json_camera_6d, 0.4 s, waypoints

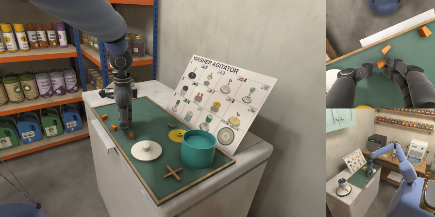R -151 68 767, -4 89 46, -13 -46 88, 15, tips 0 -19 176, 15 21 178, -15 17 177. Base. Camera 453, 4 -89 -46
{"arm": {"position": [-0.151, 0.068, 0.767], "rotation": [-0.991, 0.027, -0.133, -0.131, -0.462, 0.877], "gripper": 0.015, "thumb": [0.000, -0.019, 0.176], "index": [0.015, 0.021, 0.178], "middle": [-0.015, 0.017, 0.177]}, "base": [0.000, 0.000, 0.000]}

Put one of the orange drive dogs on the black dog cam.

{"arm": {"position": [-0.150, 0.049, 0.765], "rotation": [-0.991, 0.027, -0.133, -0.131, -0.462, 0.877], "gripper": 0.000, "thumb": [0.000, -0.015, 0.175], "index": [0.015, 0.015, 0.177], "middle": [-0.015, 0.016, 0.177]}, "base": [0.000, 0.000, 0.000]}
